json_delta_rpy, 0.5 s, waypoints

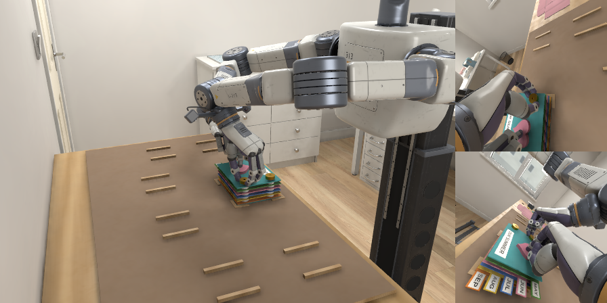R 461 -34 76, 0 51 -86, 0 86 51, 0, tips 21 44 81, 17 51 125, 6 43 75, -10 40 66, -22 39 60. L 479 50 74, -1 -1 -100, 53 -85 1, 17, tips 17 -31 124, 23 -63 125, 5 -62 124, -10 -43 56, -22 -42 51. Base. Camera 815 876 518, -31 -87 -39, -94 34 -2

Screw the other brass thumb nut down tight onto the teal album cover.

{"right": {"position": {"x": 0.0, "y": -0.3, "z": -2.4}, "rotation": {"roll": -0.2, "pitch": 0.0, "yaw": 0.0}, "thumb": {"thumb_x": 0.6, "thumb_y": 0.2, "thumb_z": 0.0}, "index": {"index_x": -0.9, "index_y": 3.4, "index_z": -0.2}, "middle": {"middle_x": 0.2, "middle_y": 0.2, "middle_z": 0.5}, "ring": {"ring_x": 0.0, "ring_y": 0.0, "ring_z": -0.1}, "little": {"little_x": 0.0, "little_y": 0.1, "little_z": 0.0}}, "left": {"position": {"x": 1.1, "y": 0.8, "z": -0.1}, "rotation": {"roll": 0.3, "pitch": -0.5, "yaw": 0.0}, "grip": 0.23, "thumb": {"thumb_x": 0.4, "thumb_y": 3.2, "thumb_z": 0.0}, "index": {"index_x": 0.0, "index_y": -3.2, "index_z": 0.5}, "middle": {"middle_x": -0.5, "middle_y": -2.6, "middle_z": 0.6}, "ring": {"ring_x": -0.2, "ring_y": -0.2, "ring_z": -0.2}, "little": {"little_x": 0.4, "little_y": 0.0, "little_z": 0.1}}, "base": {"forward": 0.0, "left": 0.1, "turn_left": 0.0}}
